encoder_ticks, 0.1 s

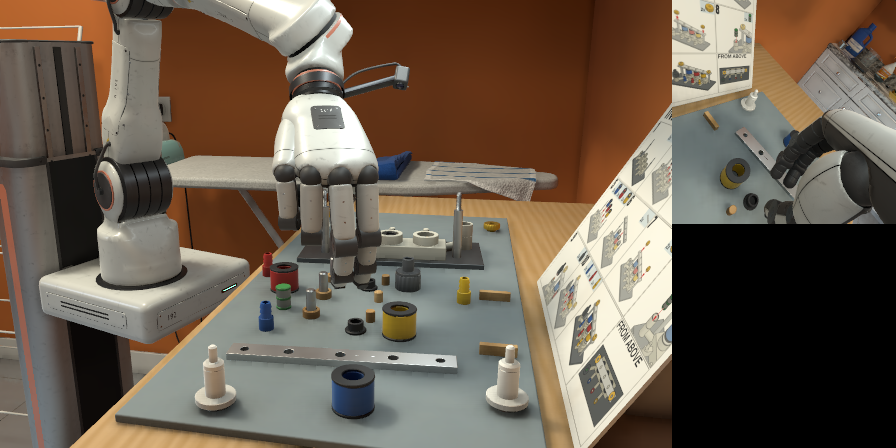R joints 14 7 101 -45 53 41, 633 -209 94, 0 0 -100, 62 -79 0, 26, tips 21 43 177, 33 90 178, 9 90 178, -14 57 94, -30 55 85. Torso joints 368. Base. Camera 957 -792 320, -48 84 -26, 87 50 -1
2207,2132,3193,1536,2651,2511,26,21,43,177,33,90,178,9,90,178,-14,57,94,-30,55,85,368,0,0,2048

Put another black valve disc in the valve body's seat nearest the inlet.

2202,2141,3202,1528,2635,2536,26,21,43,177,33,90,178,9,90,178,-14,57,94,-30,55,84,368,0,0,2048
